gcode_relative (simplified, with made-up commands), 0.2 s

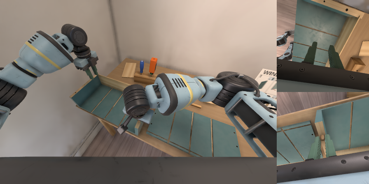R 370 -7 139, 15 -7 -99, 42 91 0, 13. L 602 259 218, 1 0 -100, 94 -35 0, 30. Base. Head 0 50. Camera 183 0 565, 64 0 -77, 0 -100 0

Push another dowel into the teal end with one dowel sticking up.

T1 G91 G1 X0.4 Y0.2 Z11.3
